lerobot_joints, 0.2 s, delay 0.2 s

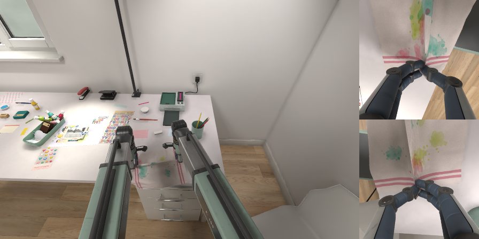R joints -20 83 153 0 -83 10, 587 21 792, 1 0 -100, 99 16 1, 0, tips 0 -8 143, 12 1 145, -12 4 144. L joints 10 82 85 0 -81 0, 545 260 791, 1 1 -100, -99 -17 -1, 0, tips 0 12 143, 12 1 145, -12 0 145. Torso joints 597. Camera 44 3 1574, 74 2 -67, 3 -100 0
{"right_j1.pos": -19.6, "right_j2.pos": 82.9, "right_j3.pos": 152.7, "right_j4.pos": -0.1, "right_j5.pos": -82.6, "right_j6.pos": 10.1, "right_grip.pos": 0, "right_thumb_x.pos": 0.0, "right_thumb_y.pos": -7.7, "right_thumb_z.pos": 143.2, "right_index_x.pos": 11.5, "right_index_y.pos": 1.2, "right_index_z.pos": 145.1, "right_middle_x.pos": -11.5, "right_middle_y.pos": 4.0, "right_middle_z.pos": 144.0, "left_j1.pos": 10.1, "left_j2.pos": 82.0, "left_j3.pos": 84.9, "left_j4.pos": -0.2, "left_j5.pos": -81.3, "left_j6.pos": -0.4, "left_grip.pos": 0, "left_thumb_x.pos": 0.0, "left_thumb_y.pos": 11.9, "left_thumb_z.pos": 143.5, "left_index_x.pos": 11.5, "left_index_y.pos": 1.4, "left_index_z.pos": 144.5, "left_middle_x.pos": -11.5, "left_middle_y.pos": 0.4, "left_middle_z.pos": 144.9, "t1.pos": 596.7}

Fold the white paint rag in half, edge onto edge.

{"right_j1.pos": -19.5, "right_j2.pos": 83.4, "right_j3.pos": 154.0, "right_j4.pos": -0.1, "right_j5.pos": -83.1, "right_j6.pos": 10.3, "right_grip.pos": 0, "right_thumb_x.pos": 0.0, "right_thumb_y.pos": 20.4, "right_thumb_z.pos": 123.8, "right_index_x.pos": 11.5, "right_index_y.pos": -21.7, "right_index_z.pos": 130.3, "right_middle_x.pos": -11.5, "right_middle_y.pos": -16.5, "right_middle_z.pos": 132.0, "left_j1.pos": 10.0, "left_j2.pos": 82.5, "left_j3.pos": 87.5, "left_j4.pos": -0.2, "left_j5.pos": -81.9, "left_j6.pos": -0.5, "left_grip.pos": 0, "left_thumb_x.pos": 0.0, "left_thumb_y.pos": -16.3, "left_thumb_z.pos": 126.3, "left_index_x.pos": 11.5, "left_index_y.pos": 23.4, "left_index_z.pos": 130.8, "left_middle_x.pos": -11.5, "left_middle_y.pos": 22.5, "left_middle_z.pos": 130.8, "t1.pos": 596.8}
